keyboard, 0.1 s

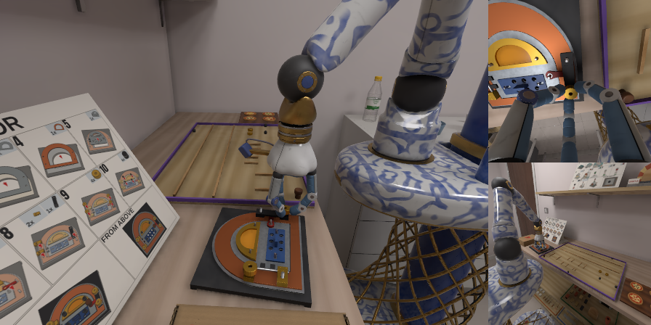R 90 302 431, -1 100 0, 72 1 69, 17, tips 0 -16 146, 18 6 147, -13 6 145. Base. Camera 348, 0 42 91, 100 -1 0

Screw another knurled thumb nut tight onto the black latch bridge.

> e1 z2 thumb 0 -1 0 index 1 0 0 middle -1 1 0
